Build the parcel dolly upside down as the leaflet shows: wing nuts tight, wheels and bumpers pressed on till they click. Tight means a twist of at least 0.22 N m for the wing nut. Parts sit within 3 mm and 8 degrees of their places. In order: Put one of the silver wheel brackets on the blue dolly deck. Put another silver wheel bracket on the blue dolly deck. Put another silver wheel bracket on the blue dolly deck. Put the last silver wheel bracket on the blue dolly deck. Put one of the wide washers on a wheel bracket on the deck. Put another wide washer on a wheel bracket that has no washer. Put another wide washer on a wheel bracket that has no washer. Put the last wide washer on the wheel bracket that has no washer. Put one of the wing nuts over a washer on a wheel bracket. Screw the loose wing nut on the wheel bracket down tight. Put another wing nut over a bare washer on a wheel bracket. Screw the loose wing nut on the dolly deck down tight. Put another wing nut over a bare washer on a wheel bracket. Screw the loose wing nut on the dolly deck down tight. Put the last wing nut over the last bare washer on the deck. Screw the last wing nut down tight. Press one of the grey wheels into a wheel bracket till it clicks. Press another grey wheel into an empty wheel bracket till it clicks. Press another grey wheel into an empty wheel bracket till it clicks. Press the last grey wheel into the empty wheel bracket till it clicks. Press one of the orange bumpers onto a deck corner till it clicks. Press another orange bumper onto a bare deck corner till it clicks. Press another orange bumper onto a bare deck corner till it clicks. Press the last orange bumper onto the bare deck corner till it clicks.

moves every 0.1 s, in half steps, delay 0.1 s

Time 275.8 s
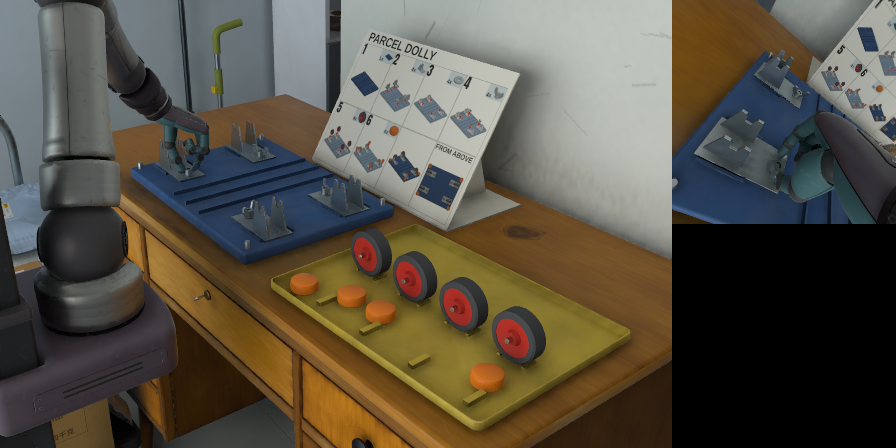C526 R427653630500600500585499553010t508529624i517564625m506544573r490541565l479539559e409552539

R501498494500520500500
R501498494500520500500
R500498498500500500500
hold
hold
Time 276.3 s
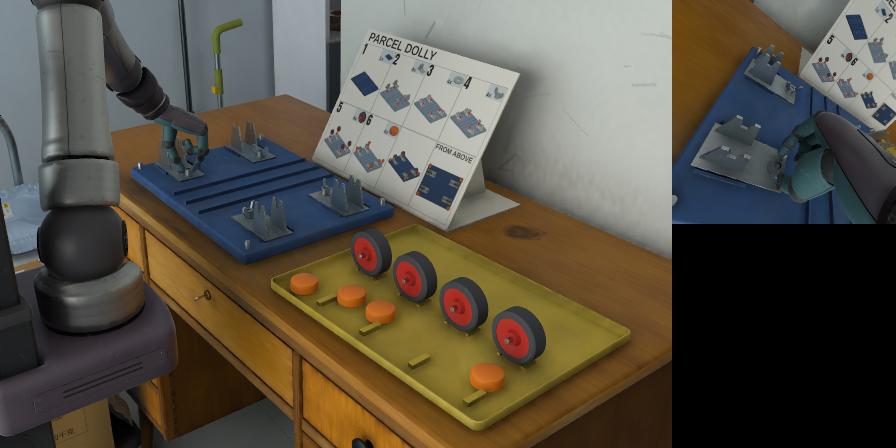C526 R427653630501600501590499544010t507529624i517564625m506544573r490541565l479539559e407553541

hold
hold
R499498496500498500500
R499498496500488500500t508499501i499502500m500500501
R499498494500476500500t507497501i498504500
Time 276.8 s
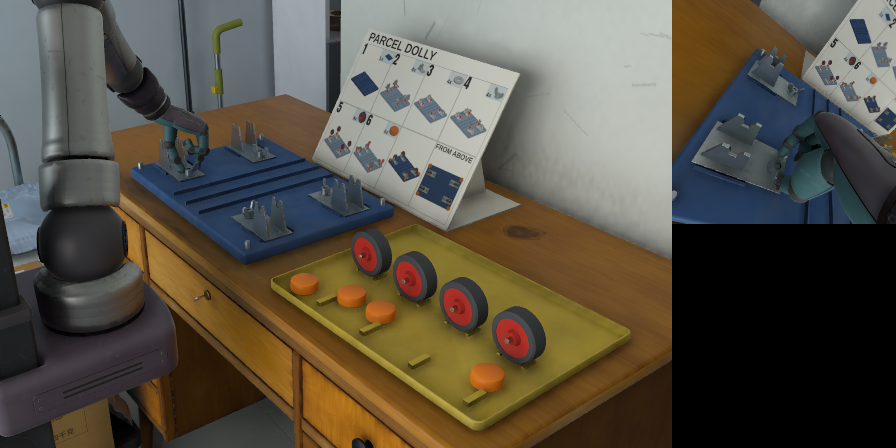C526 R427653630501600501588499548010t508529624i516564625m506544573r490541565l479539559e408552540

R499496494500468500500t507495500i499505500m500500501r500500501
R499494494500464500500t506495500i499505500m500500501l500500501
R499492494500462500500t506496500i499506500
R499490494500462500500t504497501i498505501
R499490496500472500500t503498501
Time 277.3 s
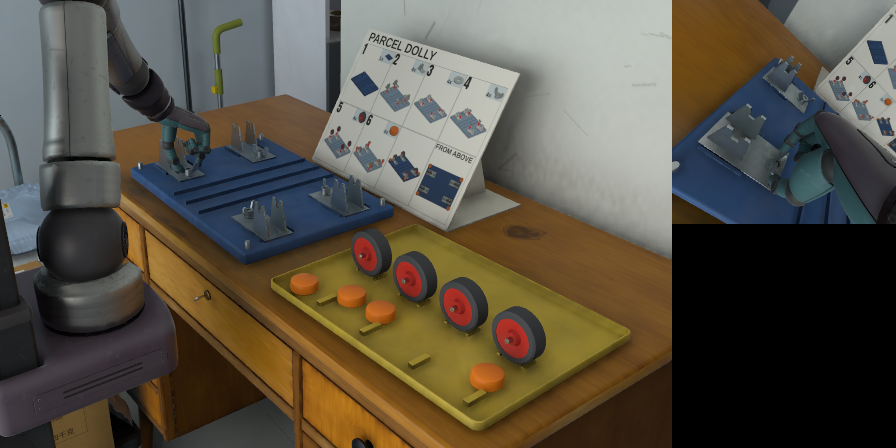C526 R427653629501600501575499566018t515524624i516570625m506544574r490541566l479539560e410550537

Rt501500500
R498496498502492500500t499501500i500499500
Ri500498500
hold
hold
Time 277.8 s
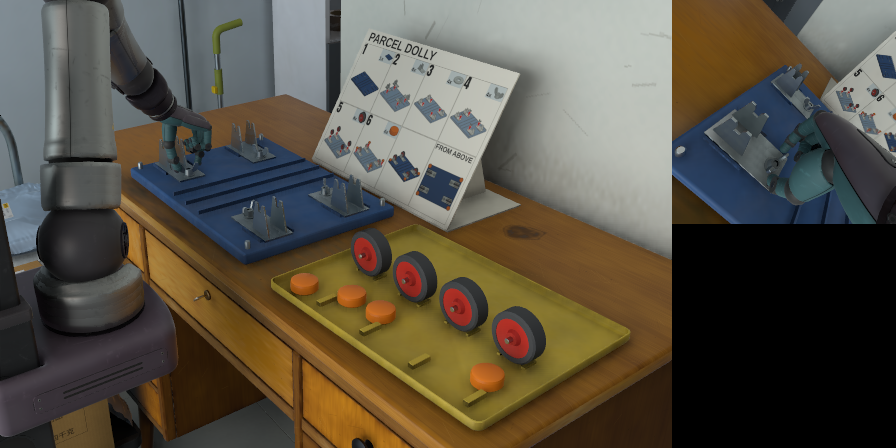C526 R426652629501600501568499573019t516523625i515571626m506544574r490541566l478539560e412549534

R500488498
R500478498
R500470498
R500470498
R500478498
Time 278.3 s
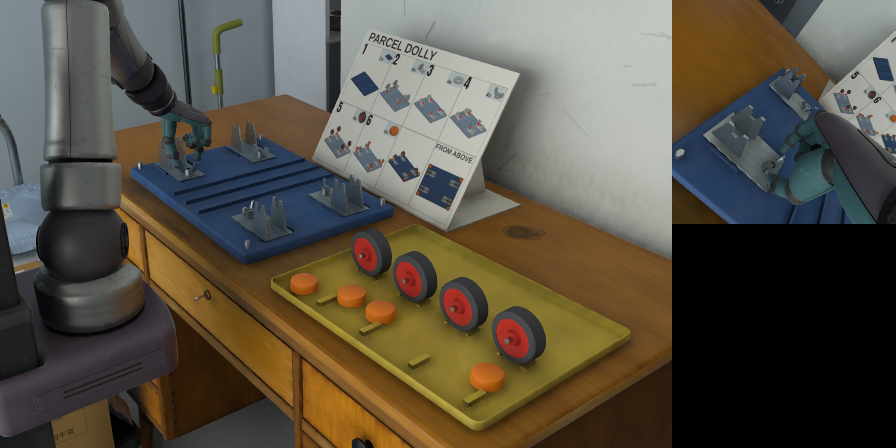C526 R426649629500600501568499573019t515523625i515570626m506544574r490541566l478539560e412548533

hold
hold
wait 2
Rt500499500i500501500m500500501
Rt499492501i501510501m500501510
Rt499479501i501522501m499509531
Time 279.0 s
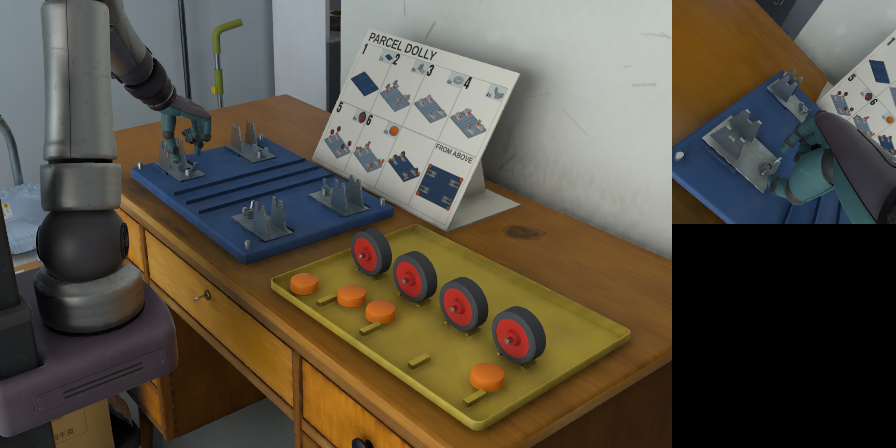C526 R427647629501600501568499574020t515523625i515572626m506543575r490541566l478539560e413548532

Rt500471499i504526499m498537546
Rt501474497i508523497m499558537
Ri506512497m501550516
Ri504506499m502527502
Rm502509499
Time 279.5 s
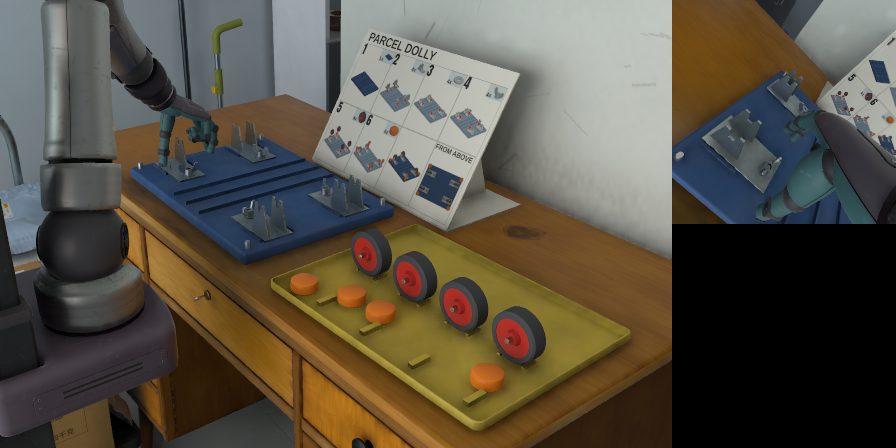C526 R427647629501600501568499574096t515489623i522604625m505601626r490541566l478539560e413548532

hold
Rm500501500
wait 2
R507476491t500510502i500493501m500494500
R521456483t500517502i500485501m500488500
R550444462500502500500t499516501i500487500m500488500
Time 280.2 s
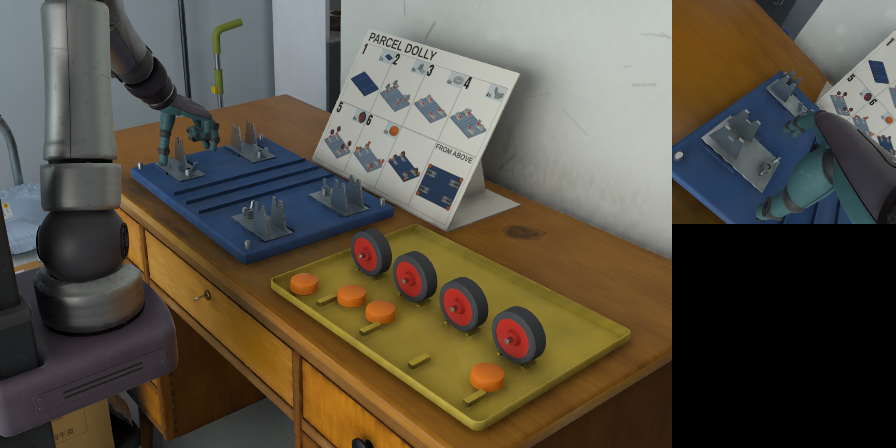C526 R427646629501600501568499574093t516494624i523600625m506602625r490541566l478539560e413547531

R578446444500504500500t499511500i500489500m500488500
R603458427t500511500i500488500m500488500
R614470419498504502500t500513500i500488500m500488500
R621480413498504502500i500489500m500488500
R623488412500506500500t500502500i500495500m500495500
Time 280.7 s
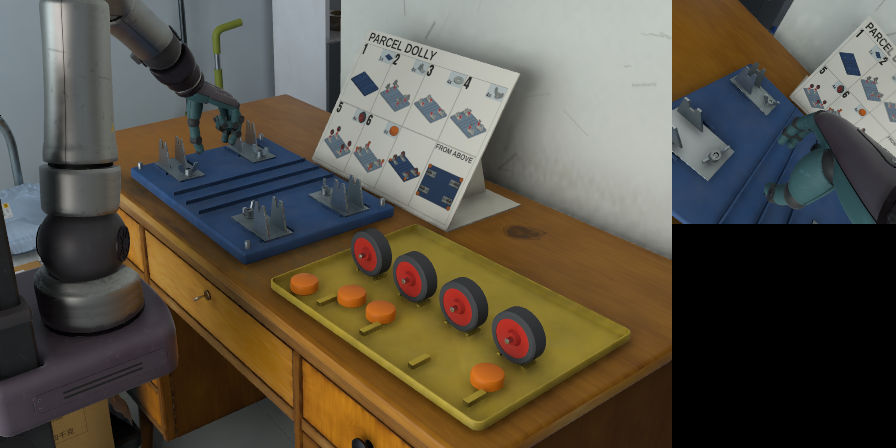C526 R444637617500600501569499572050t515516625i523579625m506582625r490541566l478539560e417543519

R623494410t500502500i500497500m500495500
R622496407500504500500t500503499i500498499l500500499
R618498403500504500500t501515497i500492499m500493498r500500498l500500498
R616498401500506500500t500505499i500498500m500498499r500499500l501500500
R613498396t500496501i500502501m500500501l501500501
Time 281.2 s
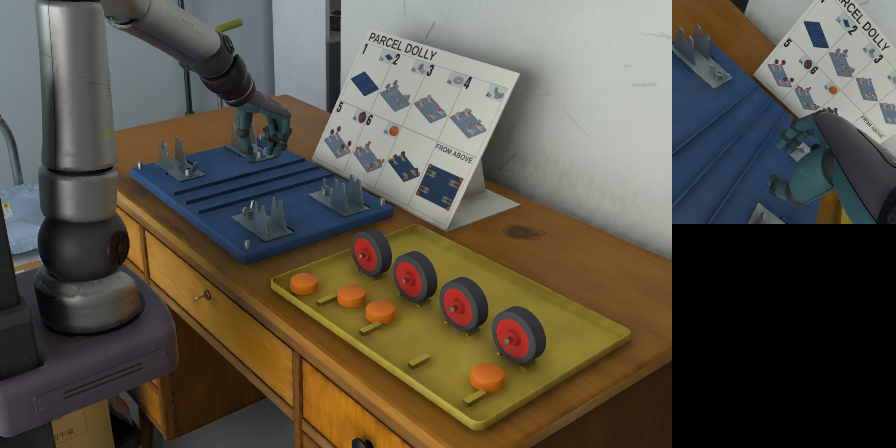C526 R468636599500600501571500570031t515526623i523570625m506573624r490541565l478539559e419541508

R611498394498506500500m500502501r500500501
R608498389
R604498387500504500500
R598498384500504498500
R595498380500504498500
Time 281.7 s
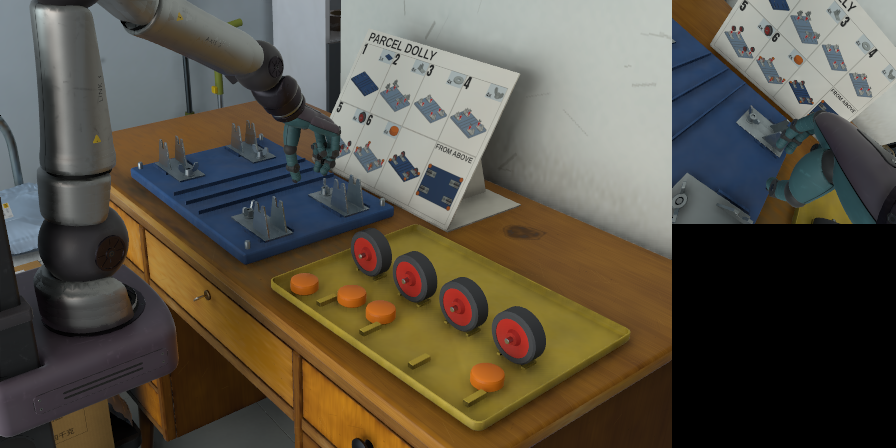C526 R490636578499600500574500567040t515519625i523574626m506574625r490540566l479539560e420540502

R591498377500504498500
R590498375500504500500
R586500372498504500500
R584500372498504500500
R582500370
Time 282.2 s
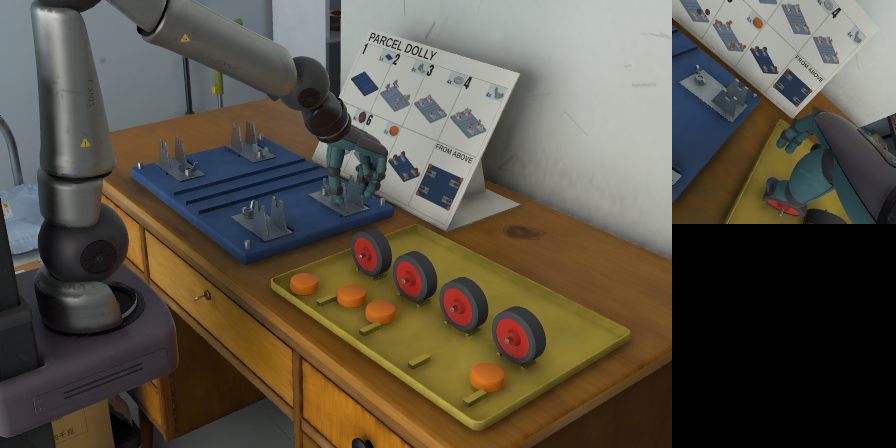C526 R508636554499600500576500565040t515519625i523574626m506574625r490540566l479539560e421540500

R580502372500504500500
R580504372
R575508377500504500500
R565512396
R549516418
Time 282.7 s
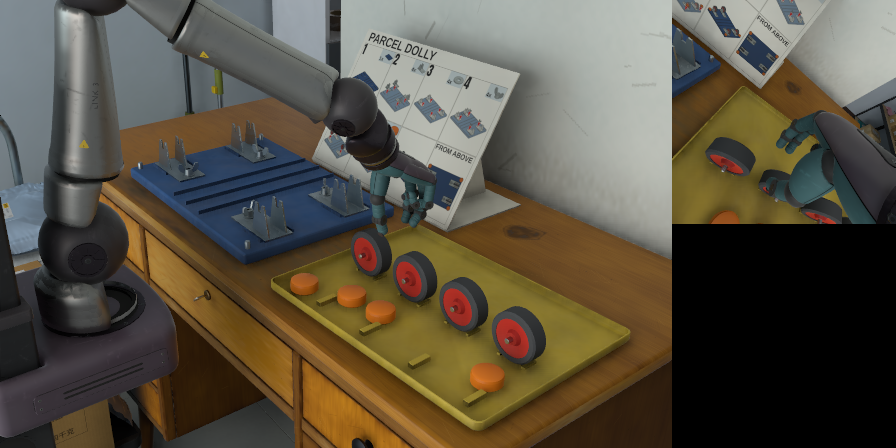C526 R524637529499600500578501563040t515519625i523574626m506574625r490540566l479539560e428541500

R529514449
R514508472500502498500
hold
R501500496
hold
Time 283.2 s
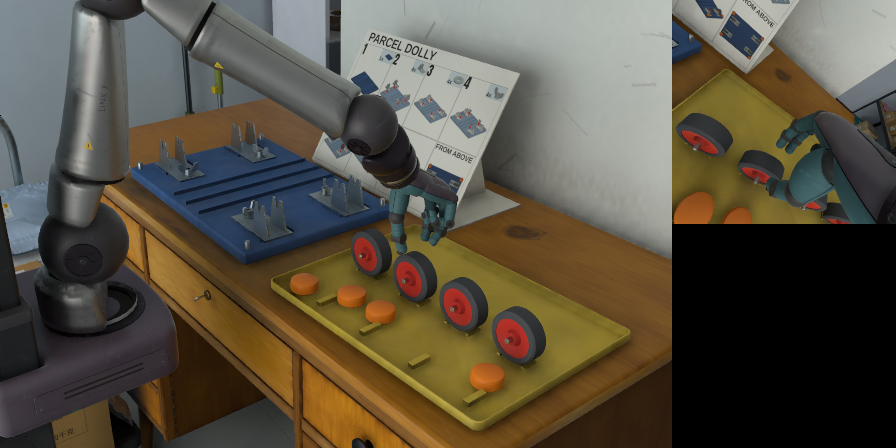C526 R529639521500600500578500562040t515519625i523574626m506574625r490540566l479539560e434542500

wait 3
R498500500
hold
hold
R498508502
R498518502500498500500
R498532502
R498538500
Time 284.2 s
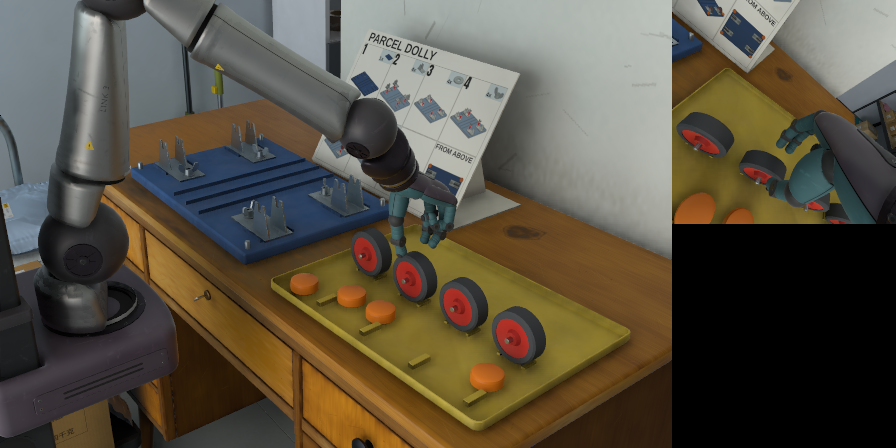C526 R529641521500600500578500563040t515519625i523574626m506574625r490540566l479539560e435542501

R498538500500498500500
R498530500
R498520498
R498510500
hold
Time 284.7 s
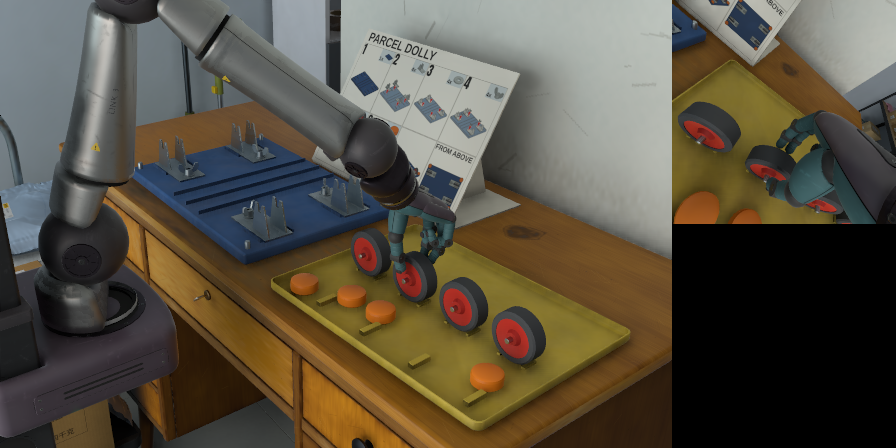C526 R529648522500600500577500563040t515519625i523574626m506574625r490540566l479539560e439543501

hold
hold
Rt500514500i500487500m500488500
hold
Rt500507500i500492500m500489500
Rt500502499i500497499m500499500
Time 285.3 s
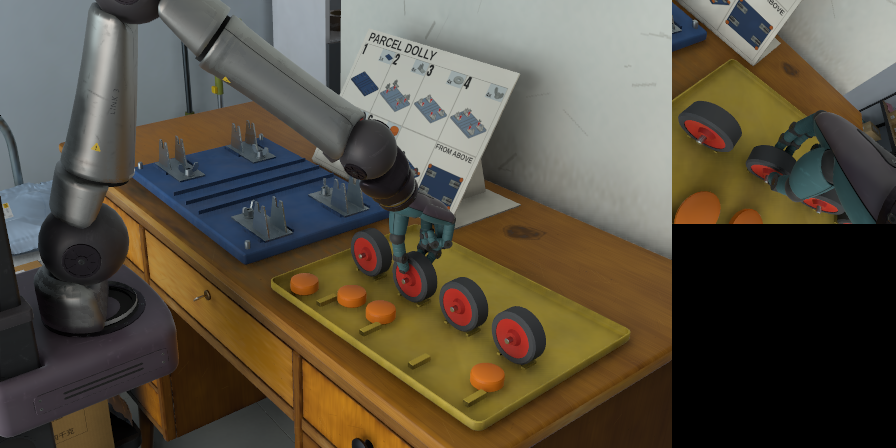C526 R529648522500600500577500563023t515528625i524565626m506566626r490540566l479539560e439543501

Rt501513496i499493498m500496498r500500499l500500499
Rt502523492i499489496m499493496r500500497l500500497
Rt503528490i498486495m499489495
Rm499488495r500500497l501500497
Rt503525491r500500497
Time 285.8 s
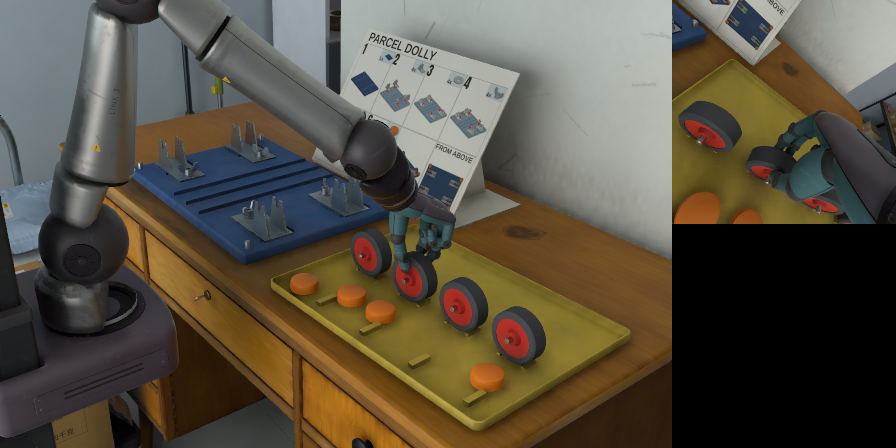C526 R529648522500600500577500563021t515529624i524564626m506565625r490540564l479539557e439543501

Rl501501498
Rr500500497l500501498
hold
Rr500501497l500500498
hold
Rt504525491r500501498l500501498
Re499500508
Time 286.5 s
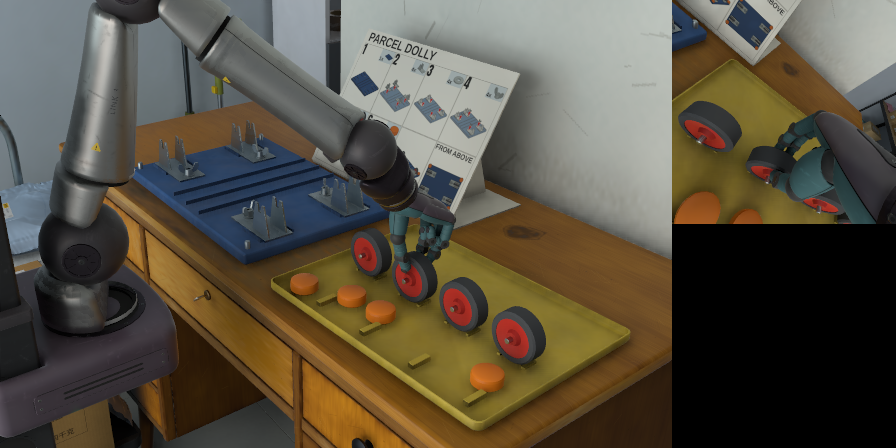C526 R529648522500600500577500563021t515529624i524564626m506565625r490541558l479540553e439543501

Re498500516
Rr500501499l500501499e499502524
Re498502528
Re498502530
R498486498i498485495r499501499
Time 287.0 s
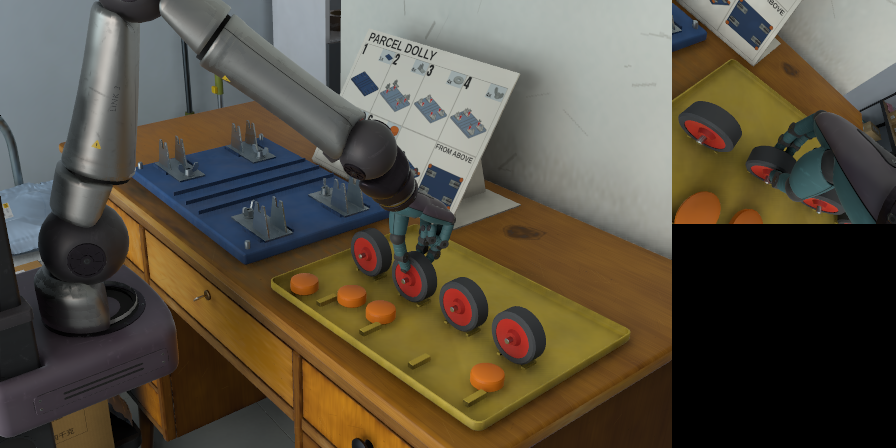C526 R529648522500600500577500563021t515529624i524564626m506565625r490542556l478542551e439544504

R498466498
R497434504
R493404509
R485386524
R474382543500502500500
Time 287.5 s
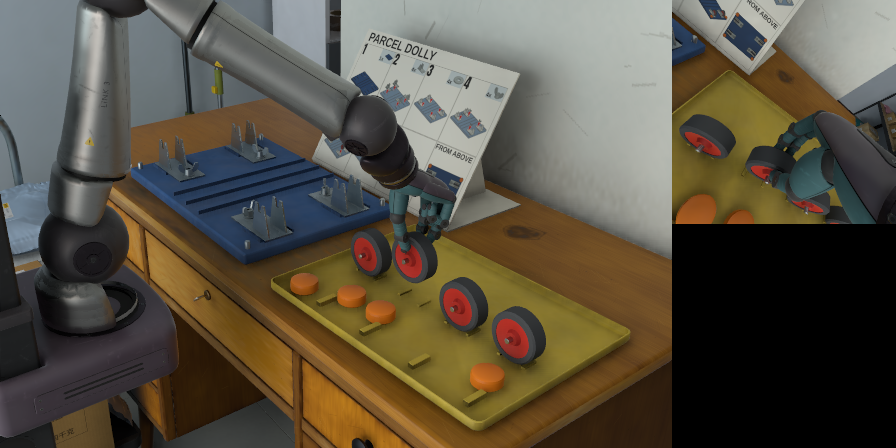C526 R528638523500600500577500563020t515529624i524564626m506565625r489543556l478542551e434542505

R463400566500504500500
R451426590
R437454605500506498500
R426476611
R413490607500506498500
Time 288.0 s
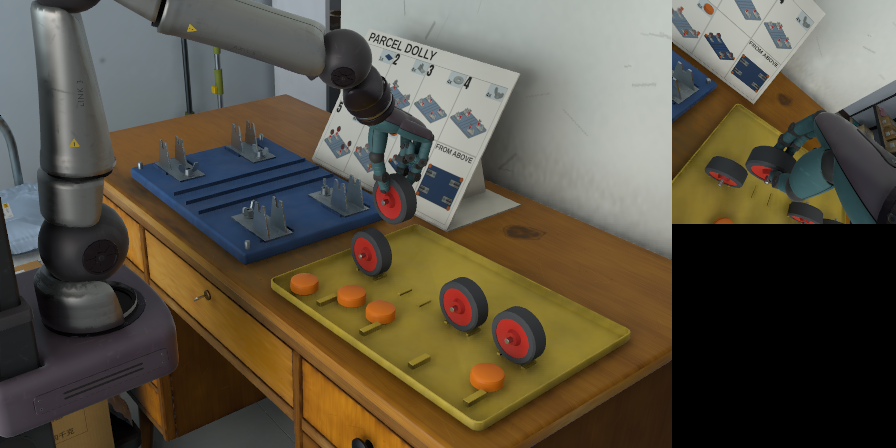C526 R520622538500600500579500561020t515529624i524564626m506565625r489543556l478542551e420540500

R402496598
R391498586502504500500
R383496575502504500500
R376498566502504500500
R371500557500504500500
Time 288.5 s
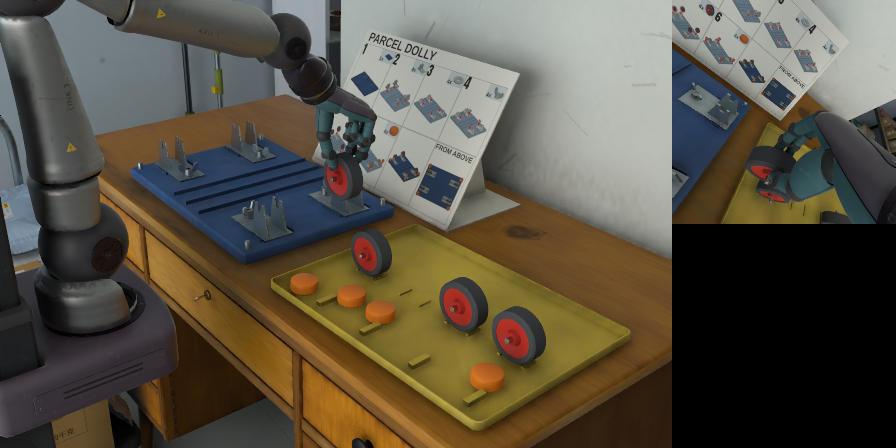C526 R499621557501600500581500559020t515529624i524564626m506565625r489543556l478542551e411540491

R372506551500504498500
R375512546500506498500
R392522538
R417534529
R447534519
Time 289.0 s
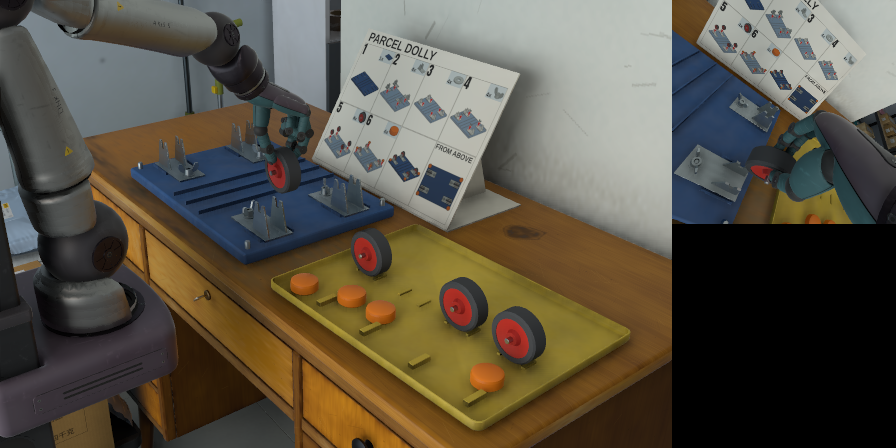C526 R475624566502600500582499557020t515529624i524564626m506565625r489543556l478542551e404542482

hold
R488510502
R496504499502500502500
R498500498
hold
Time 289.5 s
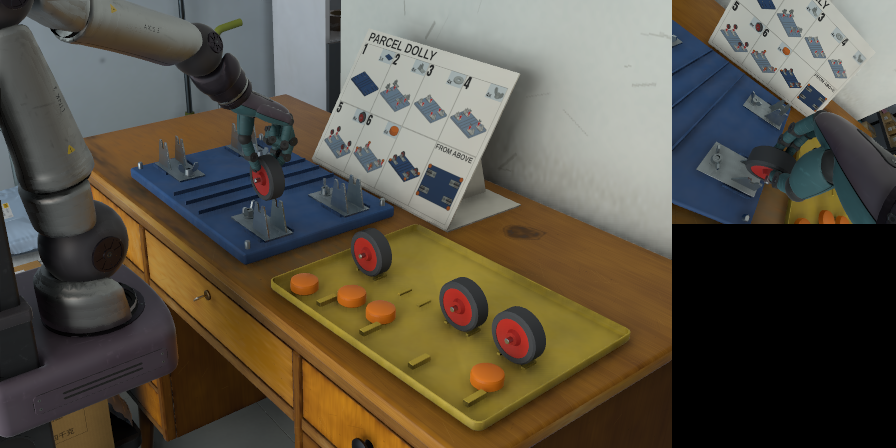C526 R470627568501600500583499556020t515529624i524564626m506565625r489543556l478542551e404542482

hold
R502514498
R504528499498500502500
R504542499
R502546500
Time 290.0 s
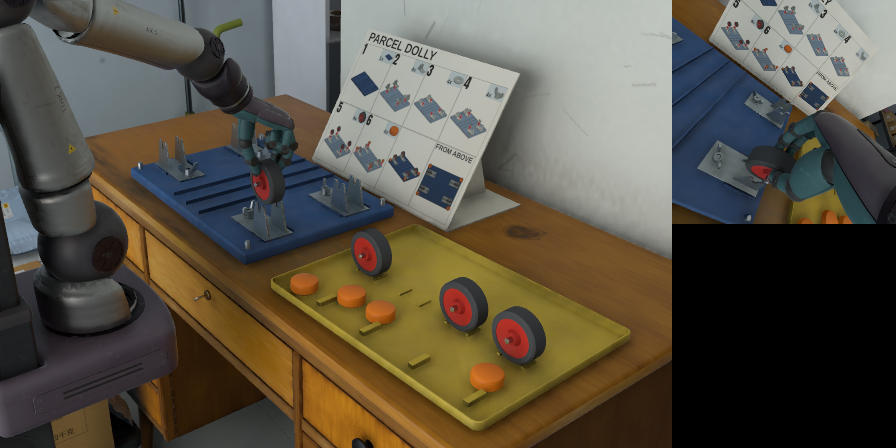C526 R471630568501600500582499557020t515529624i524564626m506565625r489543556l478542551e404541483

R500548498500500500500
R500546498
R500538498
R500532498
R500526498
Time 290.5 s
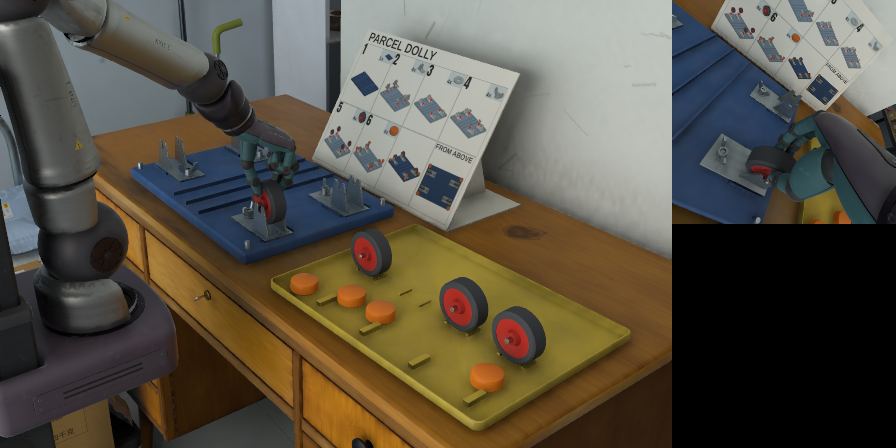C526 R471639568500600500583500556020t515529624i524564626m506565625r489543556l478542551e408540488

R500522500
R500518498
R500516498
hold
R501514496
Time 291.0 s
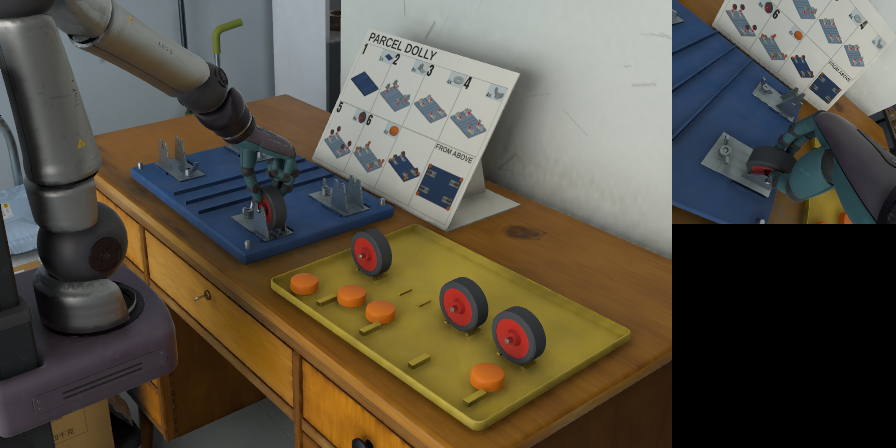C526 R471642569501600500582499557020t515529624i524563626m506564625r489543556l478542551e410540490

R501508496
R501502496
R501498496
R501494496
R501494496
hold
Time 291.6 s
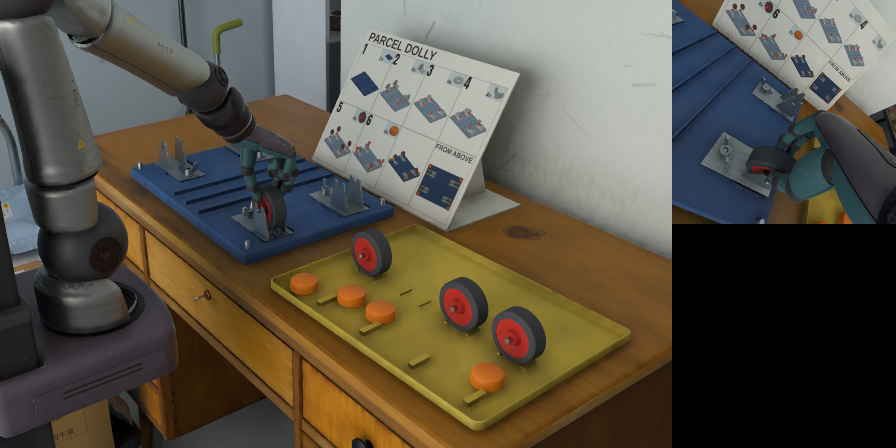C526 R471641569500600500582500557020t515529624i524564626m506564625r489543556l478542551e409540489

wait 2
R500494498t502520494i498489496m500491496
R500492498t501507499i499496499m500497499
Rt500499500i500501500m500501500
Rt500497500i500503500m500503500
Rt500496500i500505500m500505500
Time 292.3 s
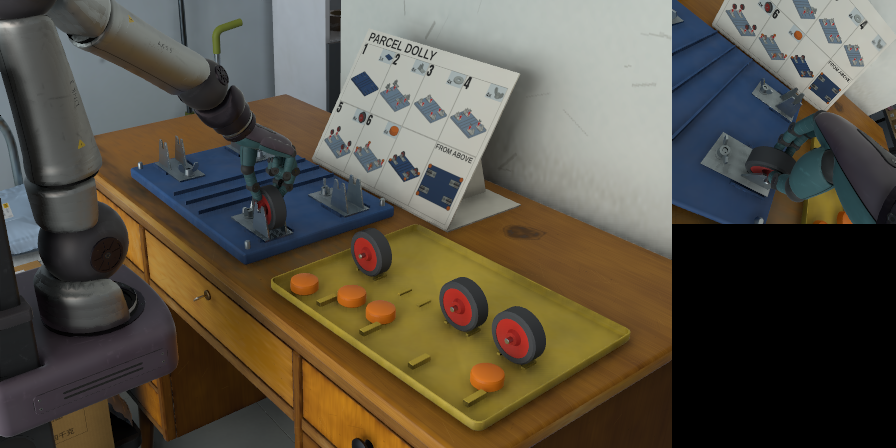C526 R471641569500600500583500557024t515527625i524565626m506566625r489543556l478542551e409540489

Rt500493500i500508500m500507500r500500503l501498503
Rt500496500i500506500m500504500r500499504l500499503
Ri500502500m500502500r501498507l501498505
Rr500500504l500499503
Rr500500504
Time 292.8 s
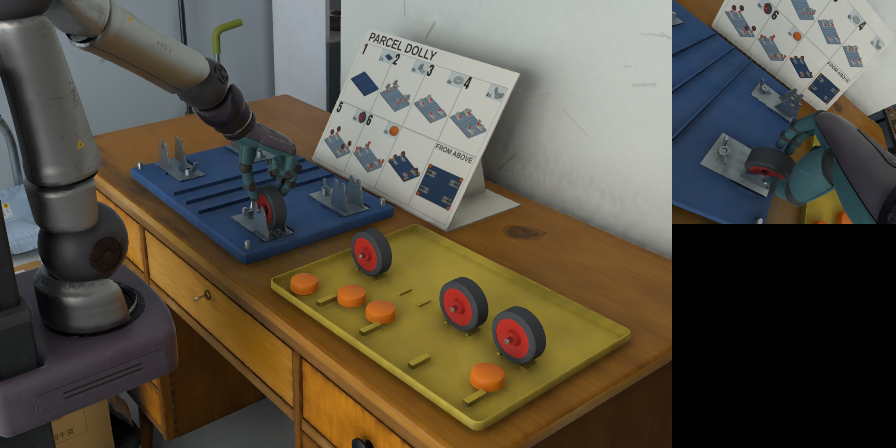C526 R471640569500600500583500556036t515521625i524573626m506572625r490541562l478540555e409540489

R501500496r500500502l500500502
Rr500500502
Rr500500502l501500502
hold
Rr500499501l501500501
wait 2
R500476498
R506454497
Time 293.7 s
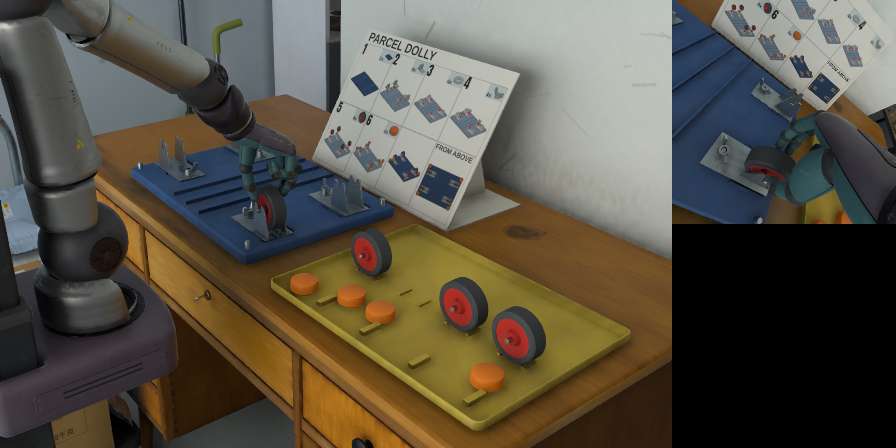C526 R471640568500600500583500556036t515521625i524572626m506572625r490540566l479539559e409540489

R532434488
R563430478t500498500i500502500m500502500
R595442466500498500500
R617460459
R631478453500498500500
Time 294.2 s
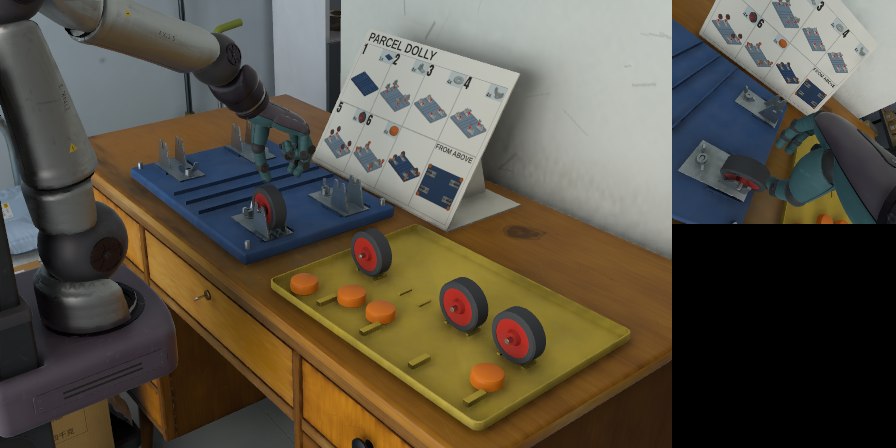C526 R479630566500600500582500557039t515520625i524574626m506574625r490540566l479539559e407541486

R636488452500498500500
R638494450
R638496448500496498500
R635498440
R632498433500496498500
